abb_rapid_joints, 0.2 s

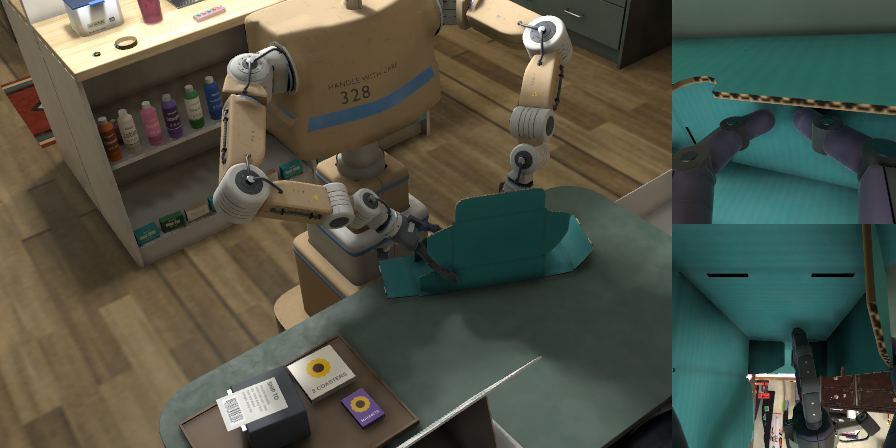R joints 74 39 -111 112 -9 -24 -13, 407 -56 51, 39 66 -64, -86 51 1, 126, tips 0 -80 142, 0 72 146. L joints 93 9 -121 74 -39 17 43, 445 50 23, -1 -37 -93, 49 80 -33, 11, tips 0 14 146, 0 -14 147. Torso joints 412. Base. Camera 1370 -874 1196, -67 38 -64, 56 83 -9
T_ROB_R: MoveAbsJ [74.5,38.8,-110.6,112.0,-9.3,-23.6,-13.3], vmax, fine, tool0;
T_ROB_R: g_MoveTo 126.1;
T_ROB_R: Set_thumb [0.0,-79.7,142.0];
T_ROB_R: Set_index [0.0,72.1,145.7];
T_ROB_L: MoveAbsJ [93.2,8.9,-121.4,74.2,-38.6,16.7,42.5], vmax, fine, tool0;
T_ROB_L: g_MoveTo 11.2;
T_ROB_L: Set_thumb [0.0,14.0,145.6];
T_ROB_L: Set_index [0.0,-13.8,146.6];
Set_torso [412.1];
Set_base [0.0,0.0,0.0];

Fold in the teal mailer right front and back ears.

T_ROB_R: MoveAbsJ [74.8,37.7,-110.5,110.8,-9.9,-22.5,-13.3], vmax, fine, tool0;
T_ROB_R: Set_thumb [0.0,-78.3,143.0];
T_ROB_R: Set_index [0.0,76.8,144.0];
T_ROB_L: MoveAbsJ [92.0,8.7,-121.7,73.4,-38.1,17.2,42.2], vmax, fine, tool0;
T_ROB_L: g_MoveTo 21.2;
T_ROB_L: Set_thumb [0.0,23.8,149.4];
T_ROB_L: Set_index [0.0,-14.4,147.0];
Set_base [0.1,0.0,0.0];
